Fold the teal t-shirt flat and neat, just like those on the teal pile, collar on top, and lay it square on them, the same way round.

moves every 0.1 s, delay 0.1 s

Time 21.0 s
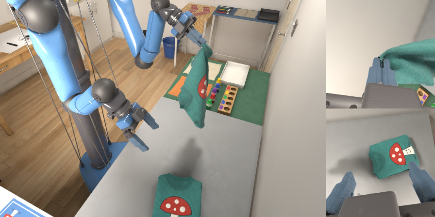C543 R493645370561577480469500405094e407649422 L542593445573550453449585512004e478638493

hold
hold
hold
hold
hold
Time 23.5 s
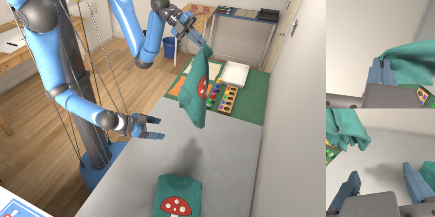C543 R502672405588541522522505403072e384645438 L542593445573550453449585512004e478638493

R506522530501487489500
R505517524500490491500
R503511517500493494500
R501506509500496497500
R500501503500498499497
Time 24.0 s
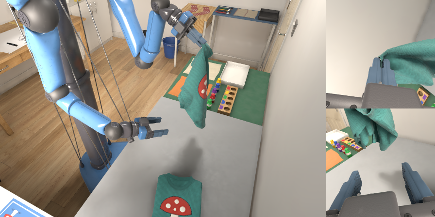C543 R504681418588526539540500408072e385646435 L542593445573550453449585512004e478638493

R499500501500499500497
R499500500500500500497
hold
hold
hold
R508500502501502498500
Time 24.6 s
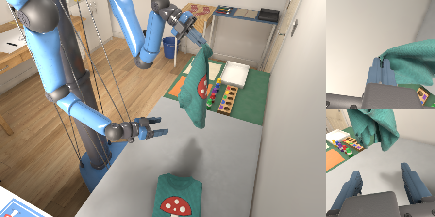C543 R504681418588526539541500409069e386646435 L542593445573550453449585512004e478638493

R518499504501505496493
R528499505501507494500
R535499505502509493496
R537499506503511492500 L500500500
R536500506502511492497
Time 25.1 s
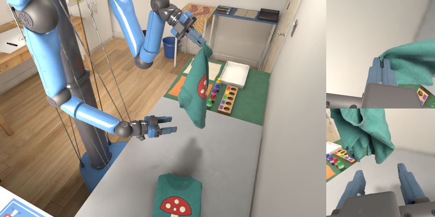C543 R518681421595515529529499404058e389647429 L542593445573550453449585512004e478638493

R529500505502508494500
R520500504501506496500
R510500502
hold
hold
